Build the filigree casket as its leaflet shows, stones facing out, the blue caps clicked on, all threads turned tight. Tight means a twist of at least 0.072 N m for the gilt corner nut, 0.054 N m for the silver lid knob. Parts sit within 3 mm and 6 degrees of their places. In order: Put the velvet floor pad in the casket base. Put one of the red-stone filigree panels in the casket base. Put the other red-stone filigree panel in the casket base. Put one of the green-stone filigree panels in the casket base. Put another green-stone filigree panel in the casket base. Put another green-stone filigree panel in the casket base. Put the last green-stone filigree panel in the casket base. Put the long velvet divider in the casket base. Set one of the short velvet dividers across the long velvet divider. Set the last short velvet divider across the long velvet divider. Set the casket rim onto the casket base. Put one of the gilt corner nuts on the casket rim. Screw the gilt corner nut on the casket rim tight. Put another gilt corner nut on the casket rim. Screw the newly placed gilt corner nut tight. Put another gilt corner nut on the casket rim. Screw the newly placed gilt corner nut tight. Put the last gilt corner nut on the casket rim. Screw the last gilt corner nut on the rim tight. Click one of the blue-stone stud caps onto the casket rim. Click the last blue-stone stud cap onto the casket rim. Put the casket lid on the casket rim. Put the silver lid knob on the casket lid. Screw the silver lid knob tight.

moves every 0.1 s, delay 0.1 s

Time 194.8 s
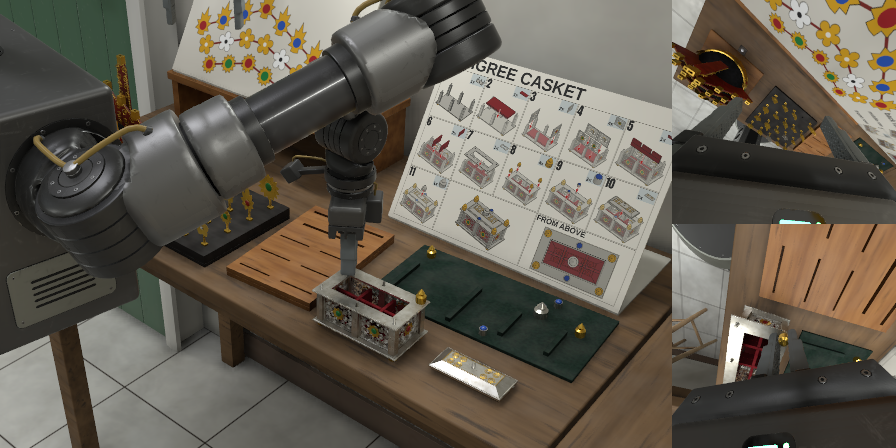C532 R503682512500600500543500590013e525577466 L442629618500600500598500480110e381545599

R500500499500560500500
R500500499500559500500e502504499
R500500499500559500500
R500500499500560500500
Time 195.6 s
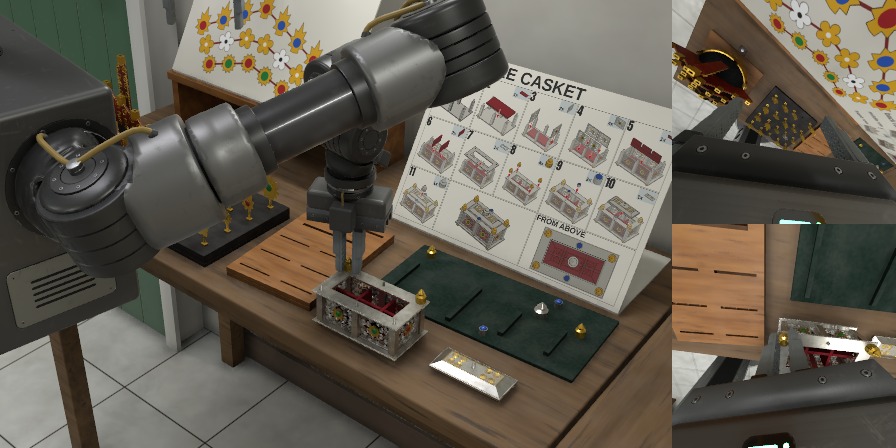C532 R503682512500600500586500449013e527582464 L442629618500600500598500480110e381545599

R500500500500560500500e502504499
R500500499500559500500
R500500499500559500500
R500500500500560500500
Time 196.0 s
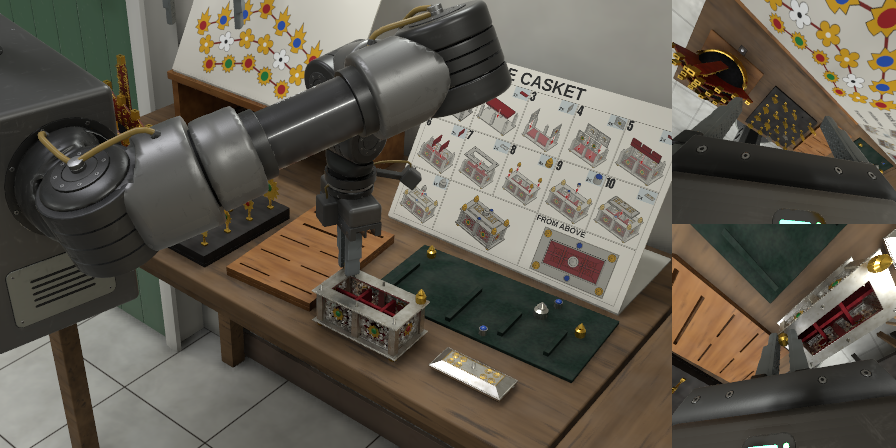C532 R503682512500600500505500400013e529585463 L442629618500600500598500480110e381545599

R500500500500560500500e501504500
R500500500500560500500
R500500500500560500500
R500500500500560500500e501506500
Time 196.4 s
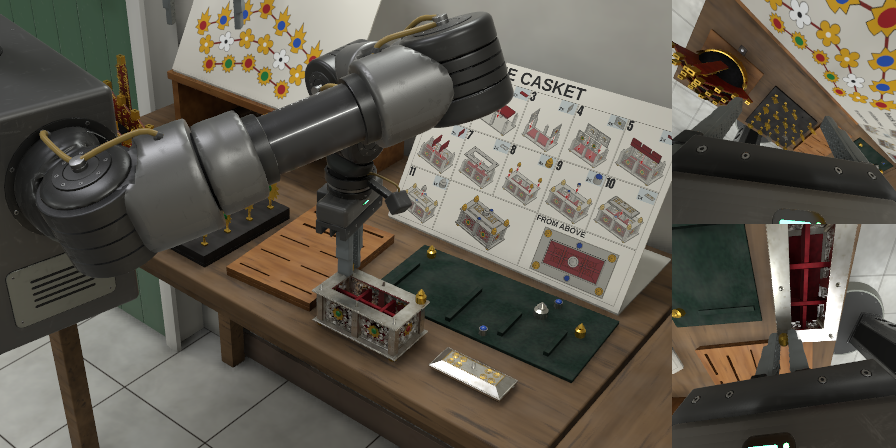C532 R504682512500600500426500433013e529587463 L442629618500600500598500480110e381545599

R500500500500559500500
R500500500500560500500
R500500500500560500500e502504498
R500500500500559500500
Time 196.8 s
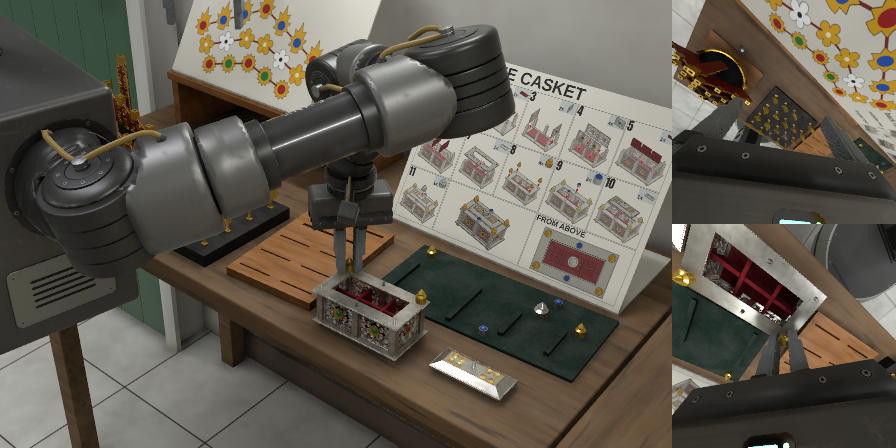C532 R504682512500600500400500504013e530589462 L442629618500600500598500480110e381545599

R500501500500555500510
R500501500500537500507
R500501500500513500500
R500501500500482500500e498495502
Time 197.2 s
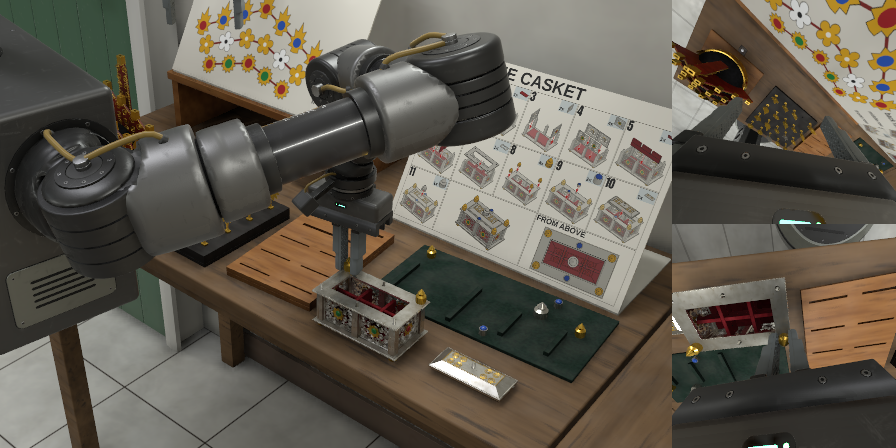C532 R504682512500600500416500555020e531591462 L442629618500600500598500480110e381545599

R500501500500457500500
R500501500500444500500
R500501499500442500500
R500501499500444500500e498494501
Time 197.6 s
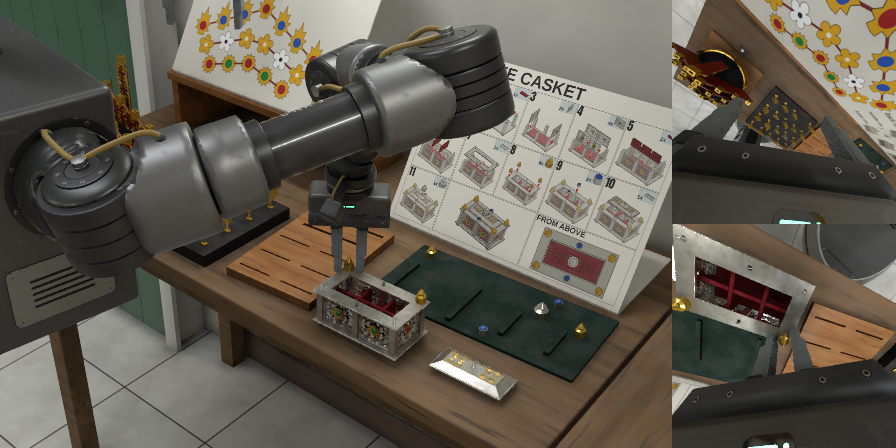C532 R503682512500600500403500475020e530589463 L442629618500600500598500480110e381545599

R500501499500443500500
R500501500500444500500
R500501501500443500500e498494502
R500501501500444500500
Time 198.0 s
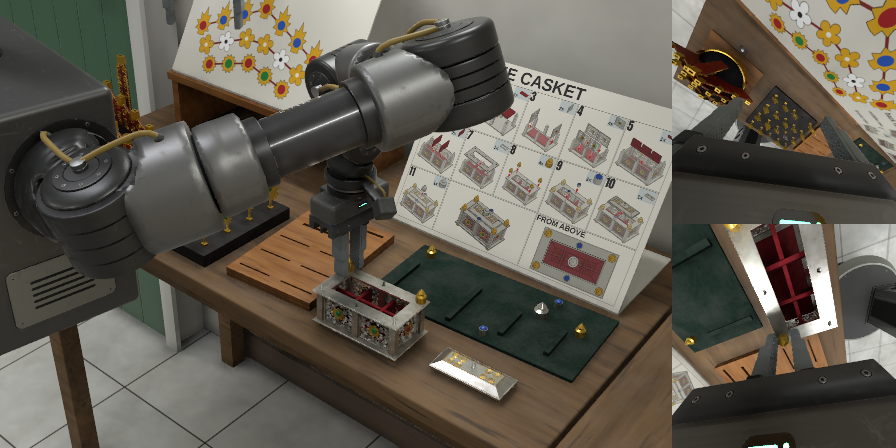C532 R503682512500600500444500417020e529586463 L442629618500600500598500480110e381545599

R500501500500443500500
R500501499500443500500
R499501499500443500500e498494501
R499501499500444500500
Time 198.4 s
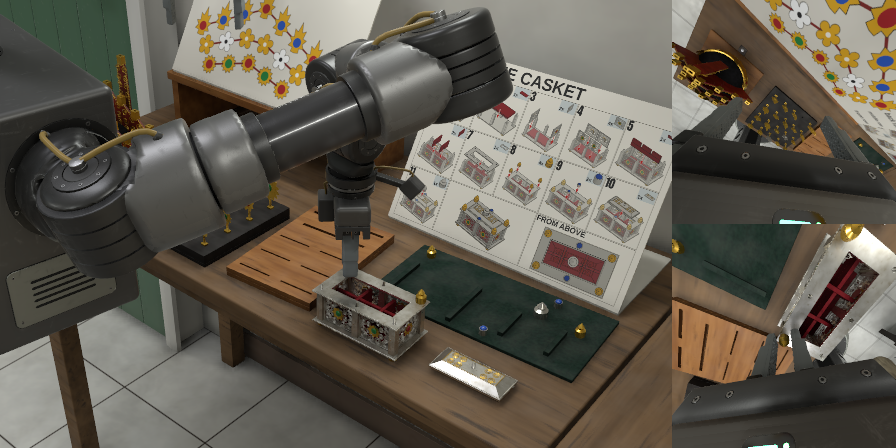C532 R504682512500600500535500406020e528584463 L442629618500600500598500480110e381545599

R499501500500443500500
R499501500500444500500e497494503
R500501500500443500500
R500501500500443500500
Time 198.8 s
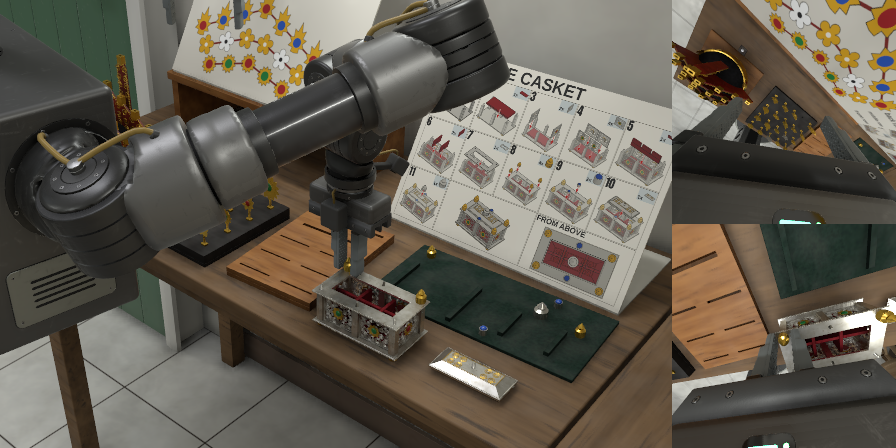C532 R503682512500600500593500463020e527582464 L442628618500600500598500480110e381545599

R501501500500443500500e497494502
R501501499500443500500
R501501499500448500480
R501501499500467500500
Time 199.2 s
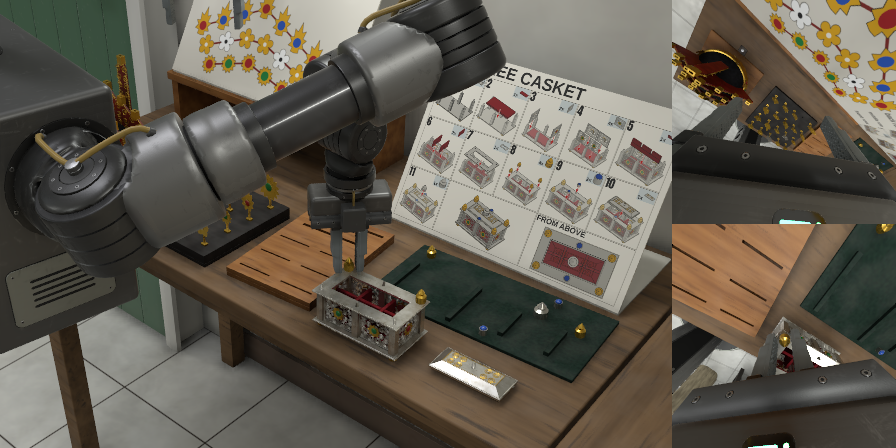C532 R503682512500600500594500533020e526580465 L442629618500600500598500480110e381545599

R501501499500488500500
hold
hold
hold
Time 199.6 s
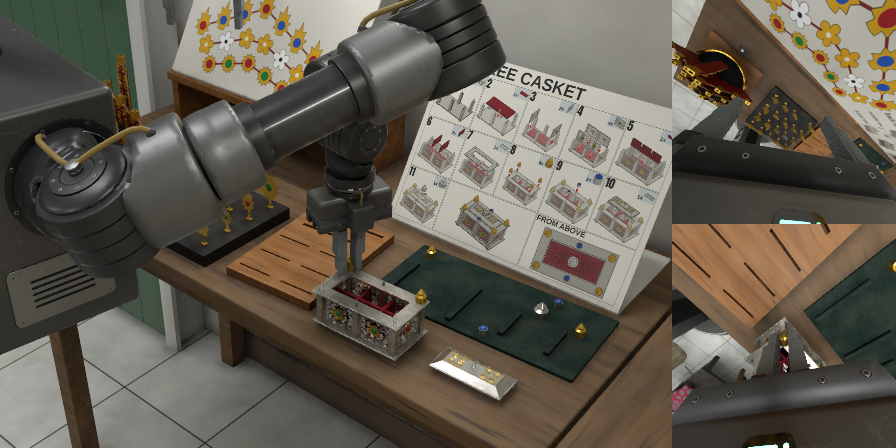C532 R503682512500600500590500543013e526579465 L442629618500600500598500480110e381545599

hold
hold
R501501499500523500500
R501501499500546500500e501503499
R501501499500556500500
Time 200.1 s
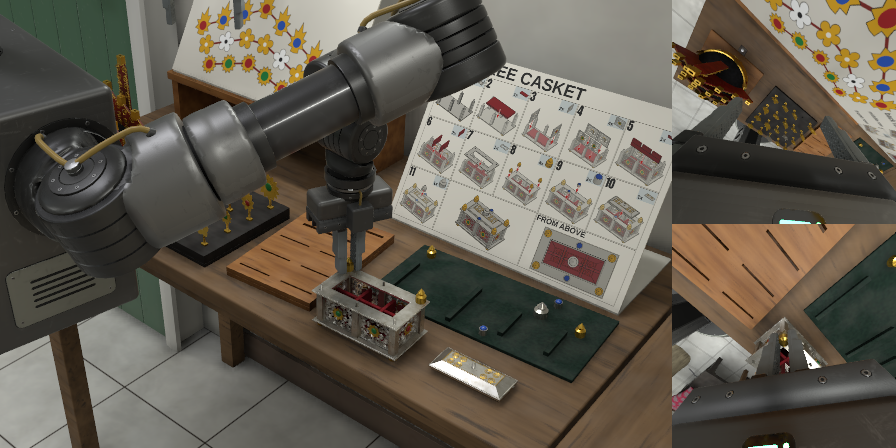C532 R503682512500600500599500513013e527580465 L442629618500600500598500480110e381545599

R501501499500558500500
R500501499500558500500
R500501499500556500500e502505500
R500501499500557500500
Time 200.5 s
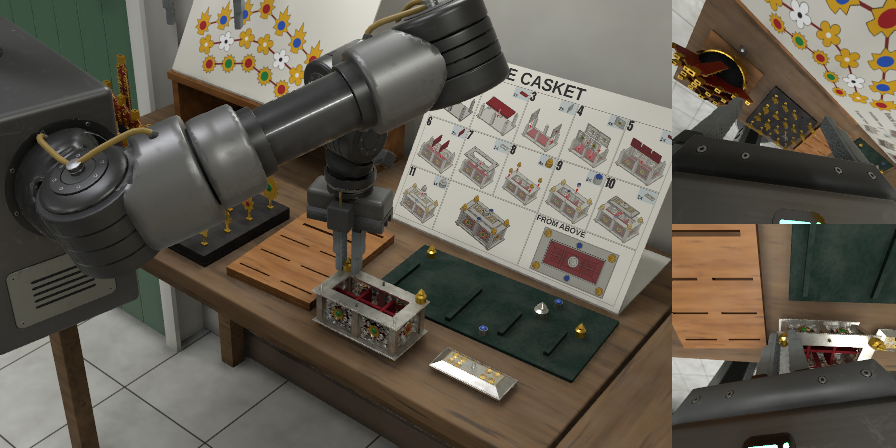C532 R504682512500600500576500435013e528582464 L442629618500600500598500480110e381545599

R500501499500557500500
R500501499500557500500
R500501499500557501500e501504499
R500501499500557501500
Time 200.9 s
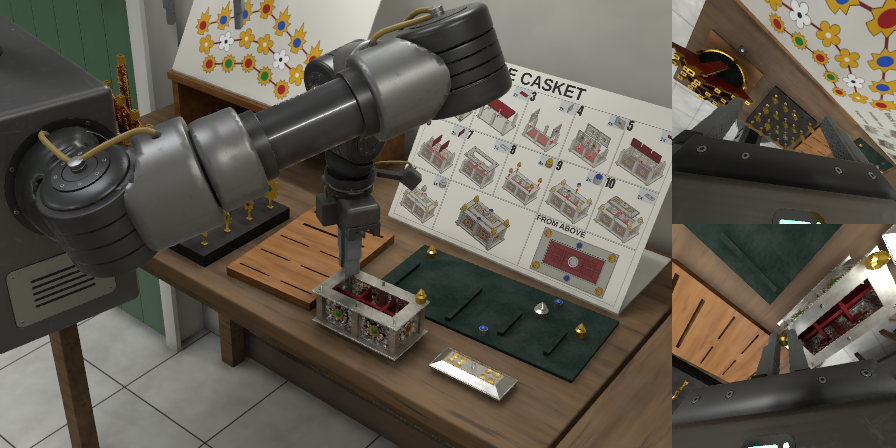C532 R504682512500600500504500400013e529585463 L442629618500600500598500480110e381545599

R500500500500481500500
hold
hold
hold
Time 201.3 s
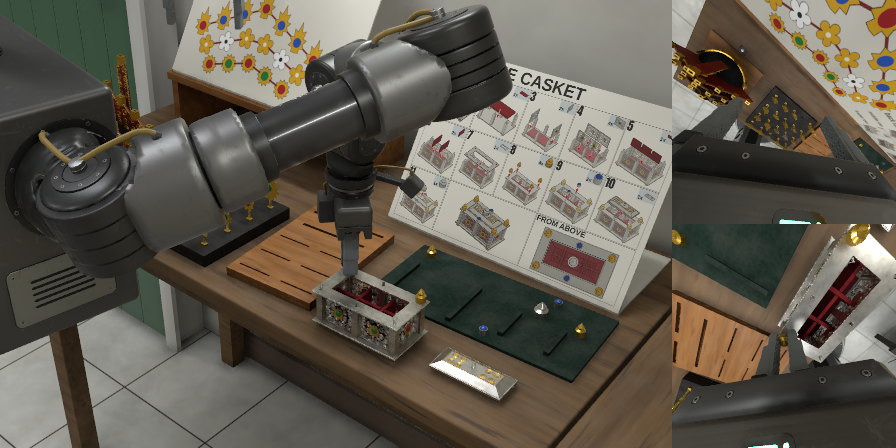C532 R504682512500600500520500402013e528584463 L442629618500600500598500480110e381545599

hold
R500500500500521499500
R500500500500541499500
R500500500500550500500
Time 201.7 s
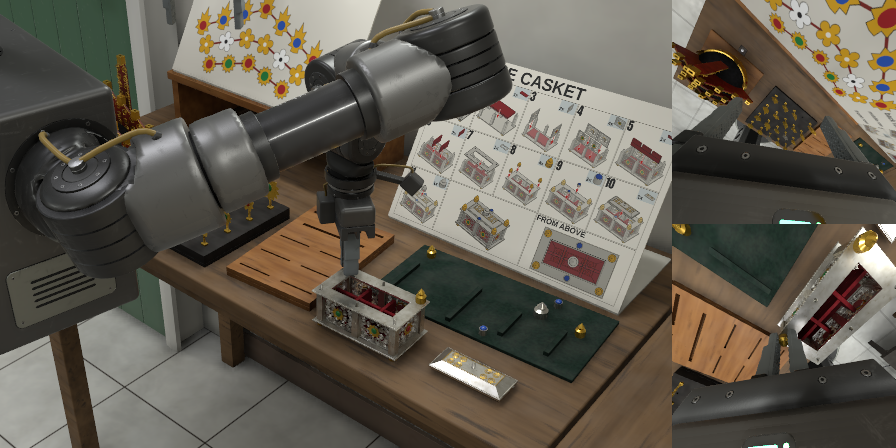C532 R504682512501600500492500400013e529585464 L442629618500600500598500480110e381545599

R500500500501551501500
R499500500501551500500e502504498
R499500499500551500500
R499500500500550500500
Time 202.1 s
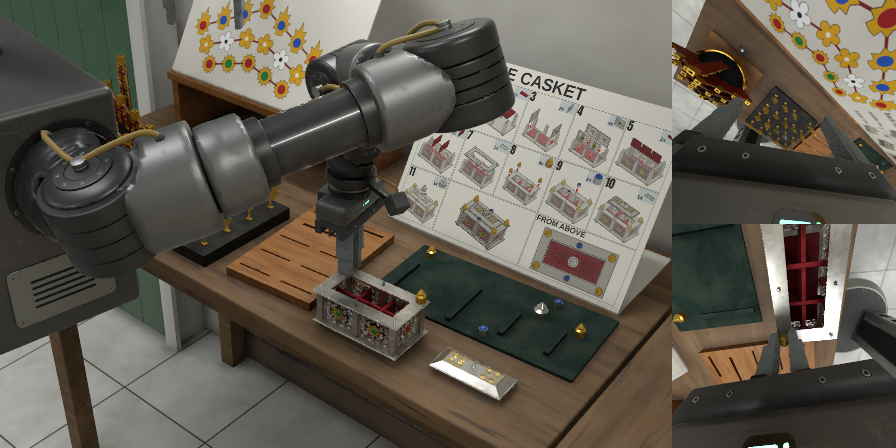C532 R504682512500600500426500432013e530588463 L442629618500600500598500480110e381545599

R500500499500551500500e501505500
R500500499500551500500
R499500499500547500510
R499500500500530500508
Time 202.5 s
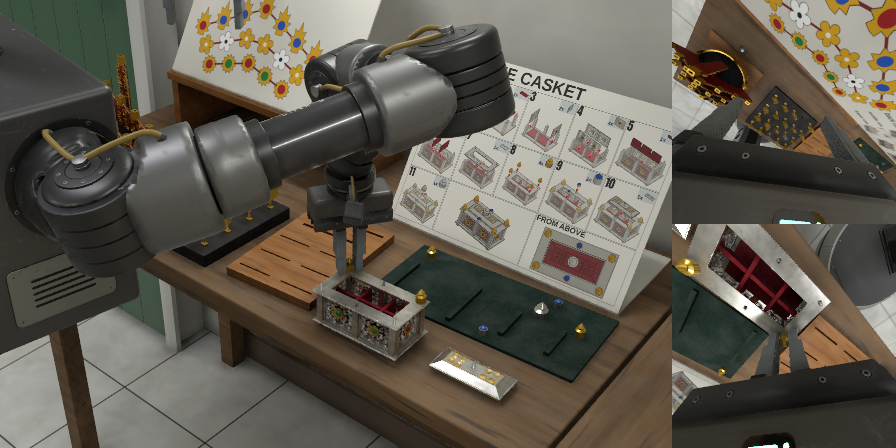C532 R504682512501600500400501490014e530590463 L442629618500600500598500480110e381545599

hold
hold
hold
hold
R500495500e498490499
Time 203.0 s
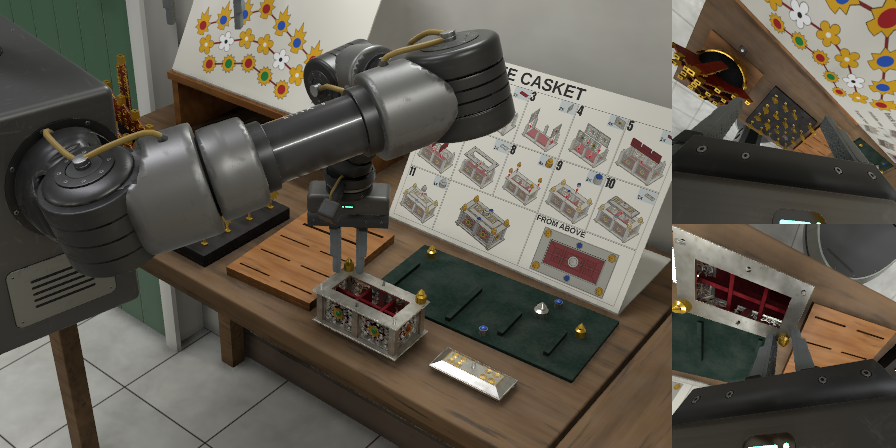C532 R503682512500600500400500508022e530590463 L442629618500600500598500480110e381545599

R500490500e497483498
R501484501500499500500e495477498
R503481503500497500500e495479497
R509485507500493500500e496487499
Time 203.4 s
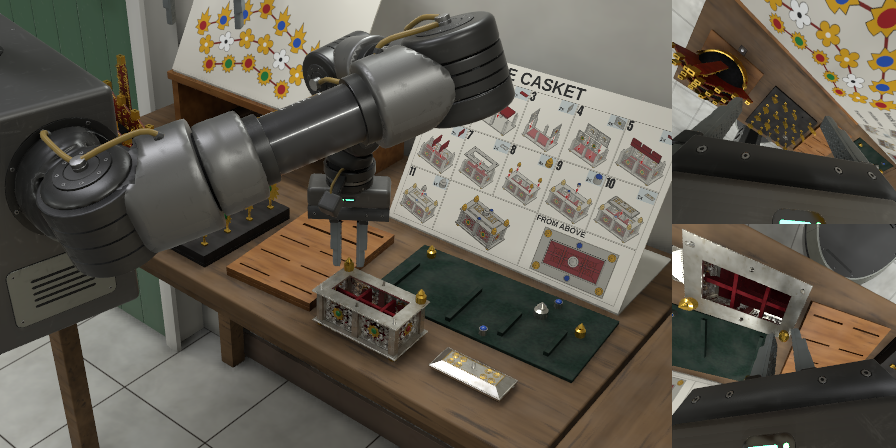C532 R504677512500600500400500507022e528582462 L442628618500600500598500480110e381545599

R514492512500489500500e497494503
R520497518500483500500
R525499523500478500500
R531500528500473500500
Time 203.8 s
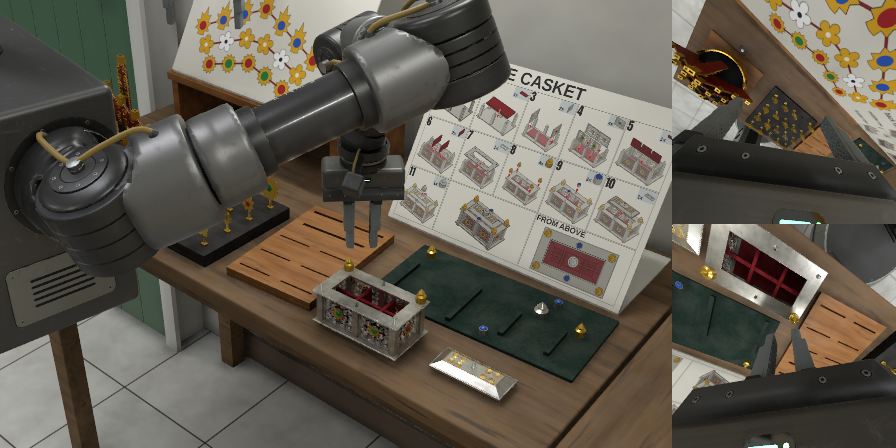C532 R511674518500600500401500487022e527581465 L442629618500600500598500480110e381545599

R536500532500469500500
R537500533500468499500
R535502531500470499500
R531510527500473499500
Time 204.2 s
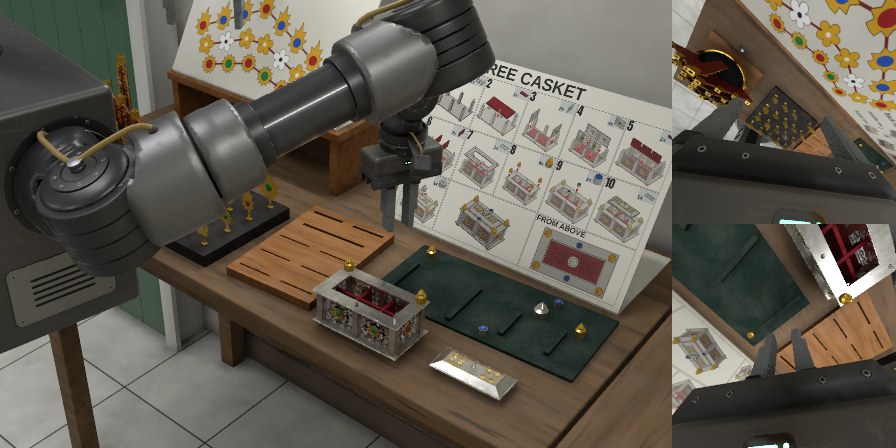C532 R525674531500600500416500445022e522582476 L442629618500600500598500480110e381545599

R525519522501478499500
R519527517501483499500
R513531512500489500500
R508526507500494500500
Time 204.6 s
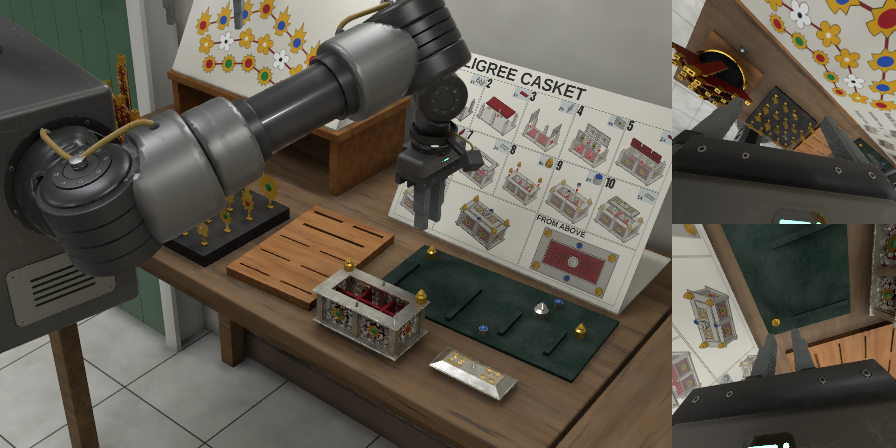C532 R535683540500600500436500423022e519590485 L442629618500600500598500480110e381545599

R503517503500497499500
R500508500
hold
hold
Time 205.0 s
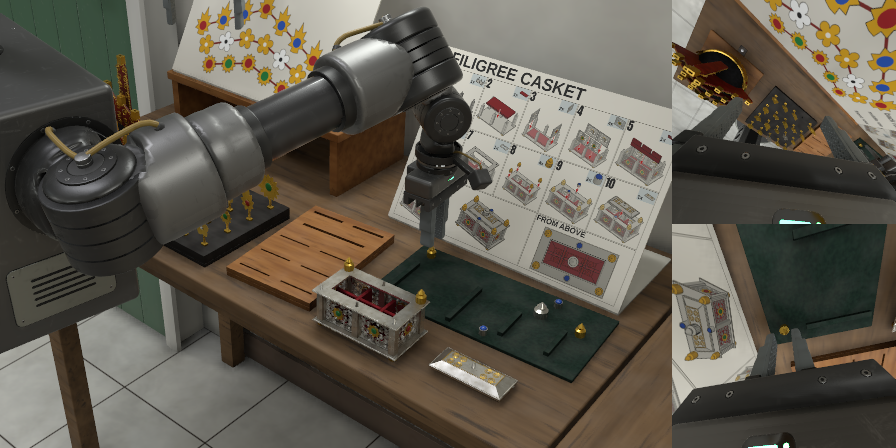C532 R537689541500600500440500420022e519594487 L442629618500600500598500480110e381545599

hold
hold
R500500500
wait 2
R500504500
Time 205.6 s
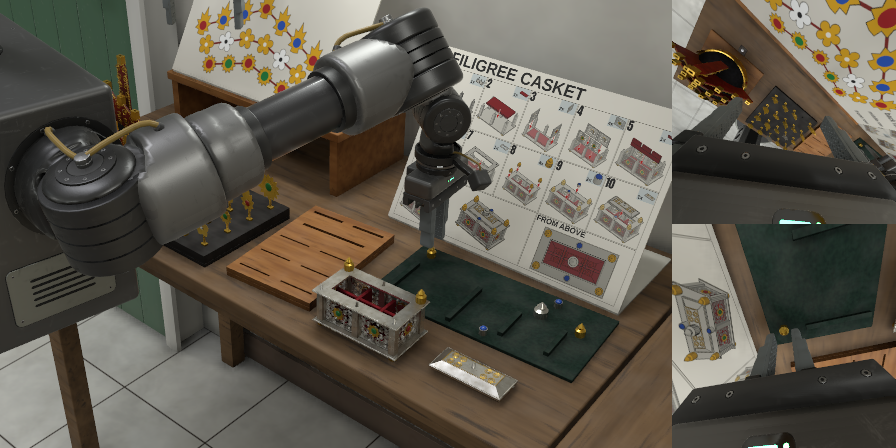C532 R537689541501600500439500420022e519594487 L442629618500600500598500480110e381545599

R500508500
R501511500
R501511500
R500511500
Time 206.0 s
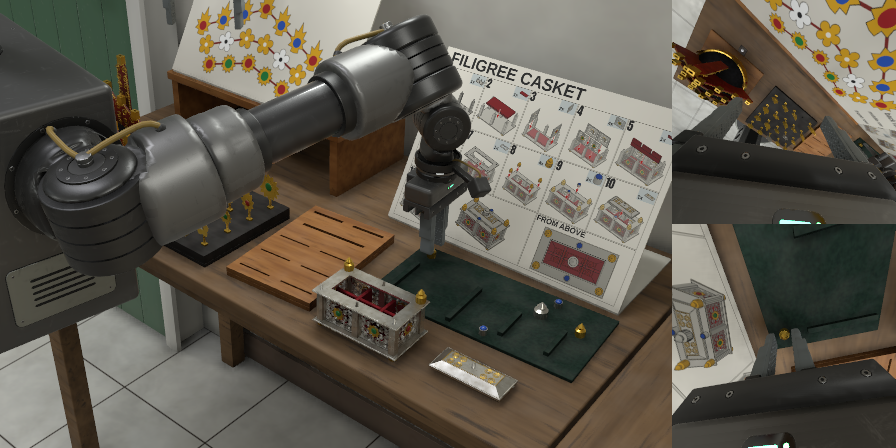C532 R537694541501600500440500420022e519597488 L442629618500600500598500480110e381545599

R500510500
R500506500501500500500
hold
hold
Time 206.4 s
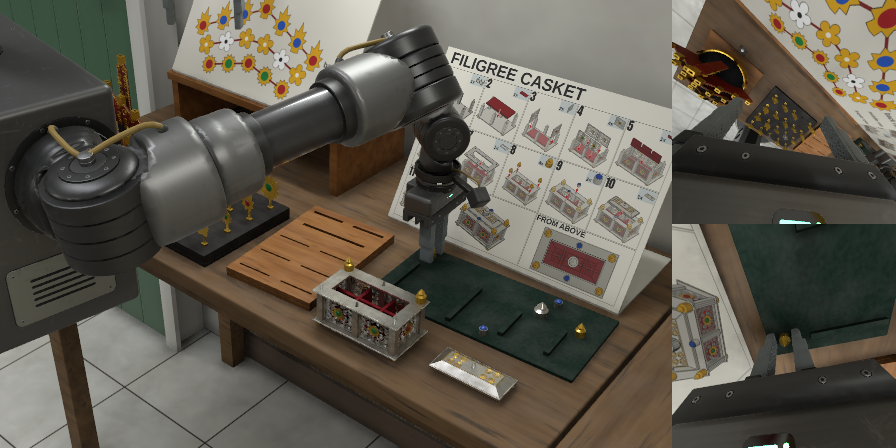C532 R537696541500600500440501420022e519599487 L442629618500600500598500480110e381545599

R500499500500500500478
hold
hold
hold
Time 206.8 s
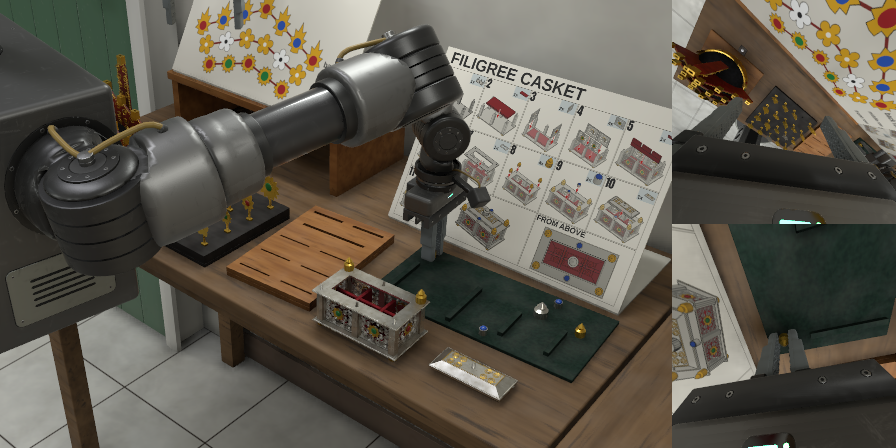C532 R537696542500600500440501420013e519599487 L442629618500600500598500480110e381545599

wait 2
R499494500
R499487500500499500500
R499475498500496500500
R497466496500491500500
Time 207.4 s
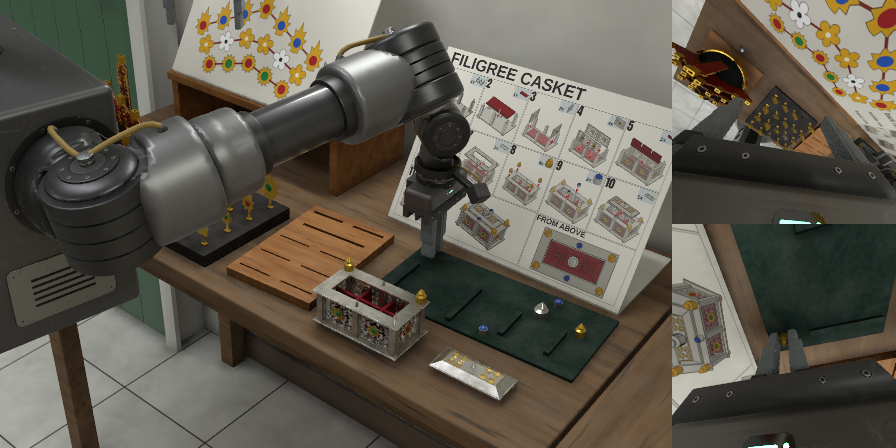C532 R537690541501600500441501419013e519595486 L442629618500600500598500480110e381545599

R494461494500484500500
R491464492499478500500
R490473490499471500500e501480488
R488483488499464501500e502484487
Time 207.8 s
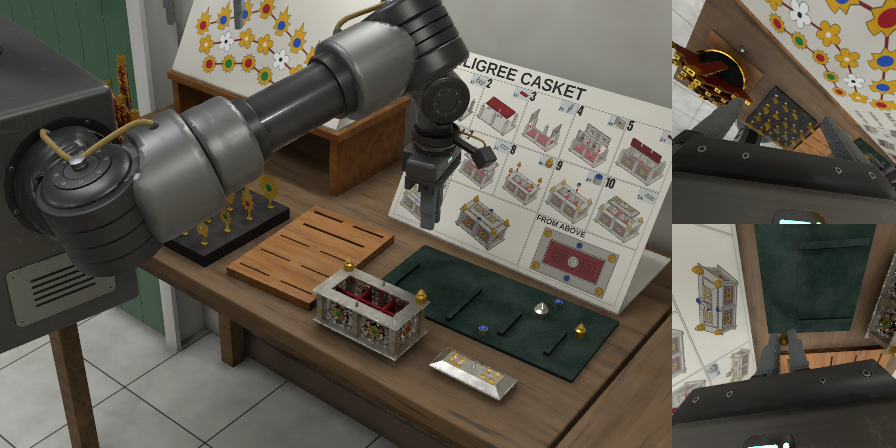C532 R533676538501600500470501405013e519583481 L442629618500600500598500480110e381545599

R486493485500457501500
R483498484500451500500e504488485
R482500482500447500500e505492485
R481499482499445500500e504491486
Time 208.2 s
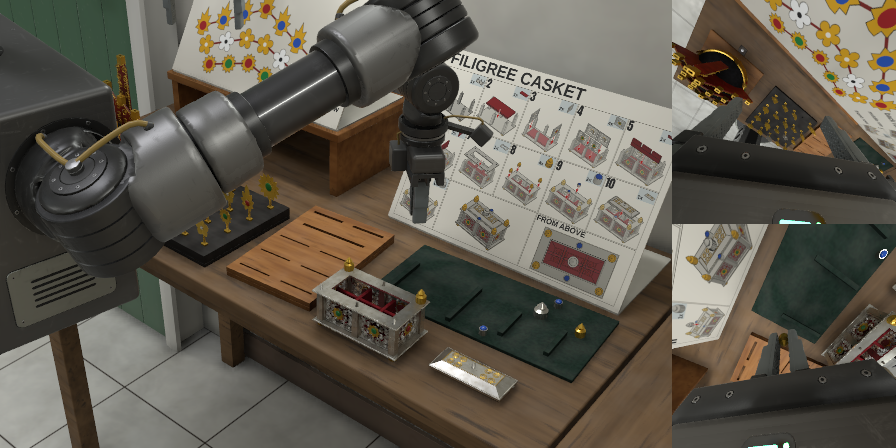C532 R527674532501600500539500408013e521578475 L442629618500600500598500480110e381545599

R481500482499445500500e505494485
R482500482500445500500e503492487
R482500482500445501500
R481500482500444501500e503494487
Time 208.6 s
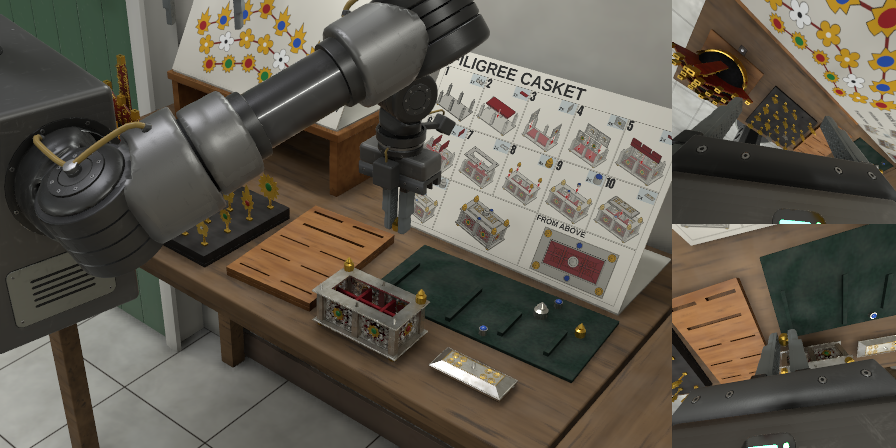C532 R519674524501600500594500465013e522574469 L443629618500600500598500480110e381545599

R481500481499444500500e504497487
R481500481499445500500e501494490
R481500482500445500500e498490492
R481500482500445500500e499492492
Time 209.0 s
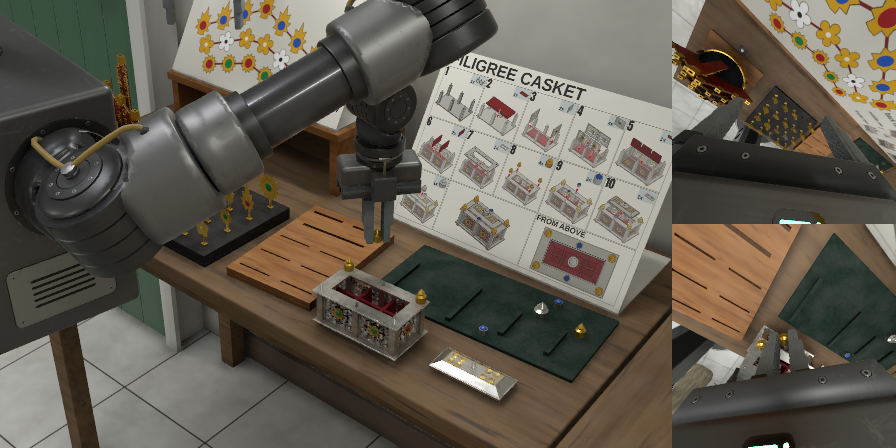C532 R512674517501600500593499536013e523571464 L443629618500600500598500480110e381545599

R481499482499444500500e504500491
R482500482499445500500e504501492
R483501482499446500500e501497493
R482500483499447500500e499494495
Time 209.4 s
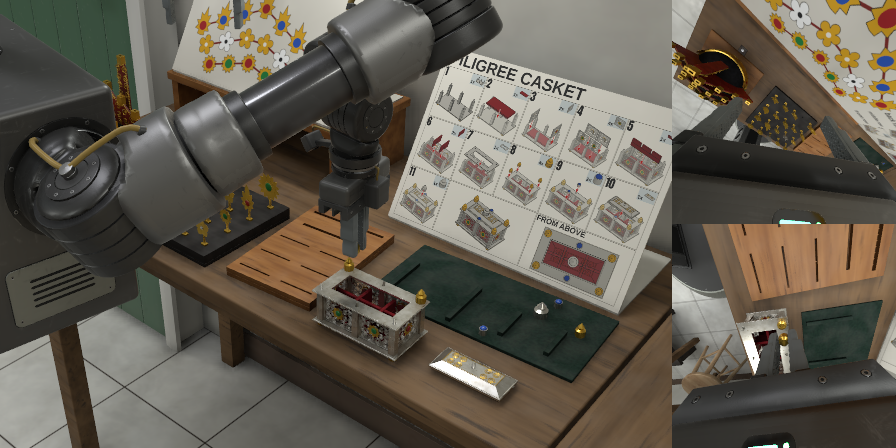C532 R503674508501600500527499596013e524570461 L443629618500600500598500480110e381545599

R483500484499451500500e499494496
R485500486500456501500e498495497
R488500488500464501500
R490500490499471500500
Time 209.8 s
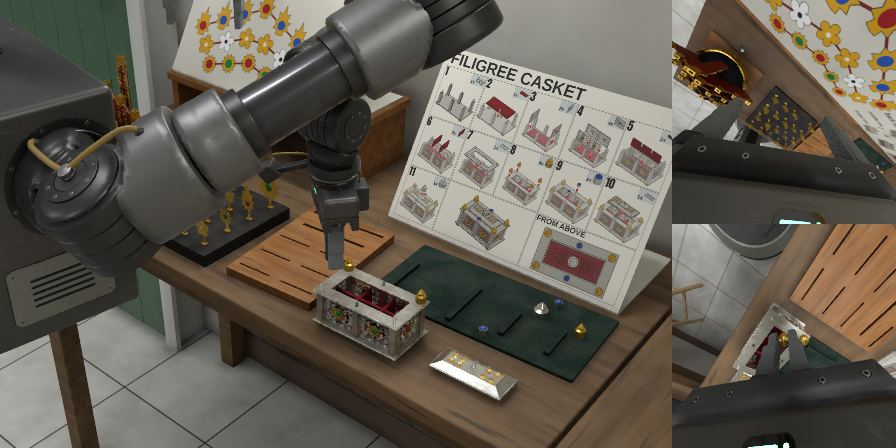C532 R496674502500600501463499593013e523568459 L442629618500600500598500480110e381545599

R493502492499478500500
R495505495500484500500
R497506497500491500500
R498506499500496500500
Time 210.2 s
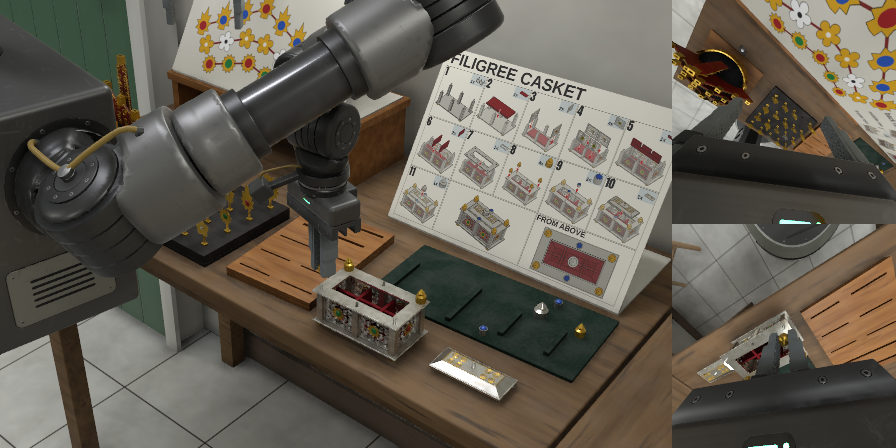C532 R494675500500600500442500581013e523569460 L442629618500600500598500480110e381545599

hold
R500501500
hold
hold
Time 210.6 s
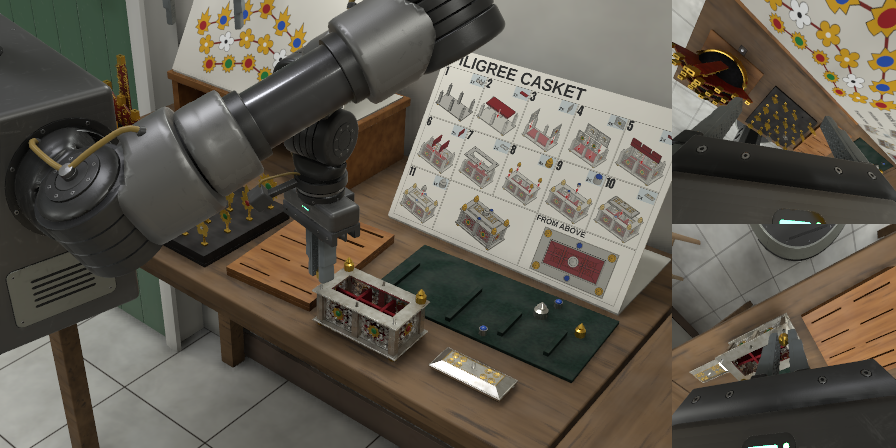C532 R494677499500600500440500580013e524570460 L442629618500600500598500480110e381545599

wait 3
R500501500
R499502499
R499504499
R500505499
